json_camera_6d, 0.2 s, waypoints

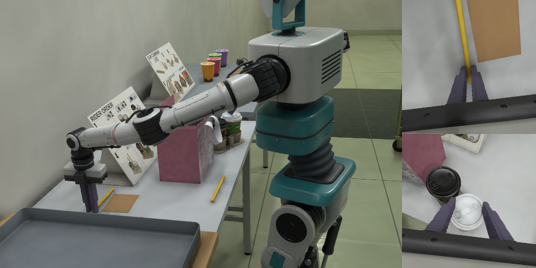R 127 -109 2004, -54 80 28, -4 -36 93, 60. L -359 250 1523, 6 91 42, 97 5 -24, 10. Base. Camera 775, -5 -93 -36
{"right": {"position": [0.127, -0.109, 2.004], "rotation": [-0.843, -0.489, -0.225, -0.042, -0.358, 0.933], "gripper": 0.060}, "left": {"position": [-0.359, 0.250, 1.523], "rotation": [0.238, -0.417, 0.877, 0.969, 0.046, -0.241], "gripper": 0.010}, "base": [0.000, 0.000, 0.000]}

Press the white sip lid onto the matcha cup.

{"right": {"position": [0.128, -0.104, 2.006], "rotation": [-0.842, -0.490, -0.225, -0.042, -0.357, 0.933], "gripper": 0.060}, "left": {"position": [-0.359, 0.250, 1.523], "rotation": [0.238, -0.417, 0.877, 0.969, 0.046, -0.241], "gripper": 0.008}, "base": [0.000, 0.000, 0.000]}
